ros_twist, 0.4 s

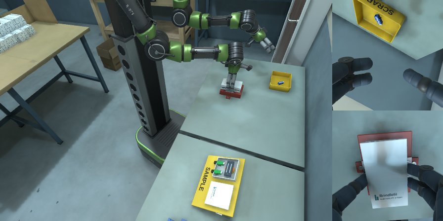R 433 148 62, 4 -2 -100, 29 -96 3, 51, tips 0 -35 145, 12 33 146, -12 33 146. L 522 405 149, 76 6 -64, -39 83 -39, 40, tips 0 29 129, 12 -28 131, -12 -28 130. Base. Camera 749 -653 781, -50 45 -74, 75 65 -11

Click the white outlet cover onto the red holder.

right_twist: {linear: {x: 0.000, y: 0.001, z: 0.013}, angular: {x: 0.00, y: 0.00, z: 0.00}}
right_gripper: {position: 0.036}
right_thumb: {thumb_x: 0.000, thumb_y: 0.000, thumb_z: 0.000}
right_index: {index_x: 0.000, index_y: 0.000, index_z: 0.000}
right_middle: {middle_x: 0.000, middle_y: 0.000, middle_z: 0.000}
left_twist: {linear: {x: 0.000, y: 0.000, z: 0.000}, angular: {x: 0.00, y: 0.00, z: 0.00}}
left_gripper: {position: 0.040}
left_thumb: {thumb_x: 0.000, thumb_y: 0.000, thumb_z: 0.000}
left_index: {index_x: 0.000, index_y: 0.000, index_z: 0.000}
left_middle: {middle_x: 0.000, middle_y: 0.000, middle_z: 0.000}
cmd_vel: {linear: {x: 0.000, y: 0.000}, angular: {z: 0.000}}
